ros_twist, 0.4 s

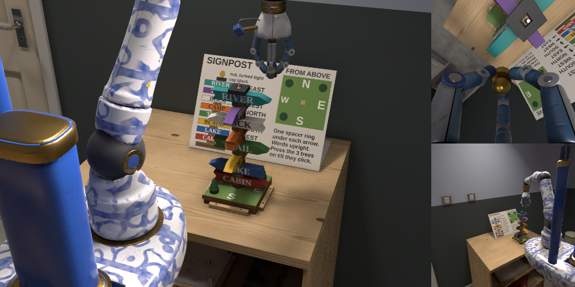R 507 -177 1135, 1 0 -100, 97 25 1, 21, tips 0 -20 146, 14 9 145, -16 10 145. Base. Camera -704 -517 1666, 80 32 -51, 37 -93 -2

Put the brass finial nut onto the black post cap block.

twist: {linear: {x: -0.031, y: 0.147, z: 0.016}, angular: {x: 0.00, y: 0.00, z: 0.57}}
gripper: {position: 0.006}
thumb: {thumb_x: 0.000, thumb_y: 0.002, thumb_z: -0.002}
index: {index_x: 0.000, index_y: 0.000, index_z: 0.000}
middle: {middle_x: -0.002, middle_y: 0.000, middle_z: 0.002}
cmd_vel: {linear: {x: 0.000, y: 0.000}, angular: {z: 0.000}}
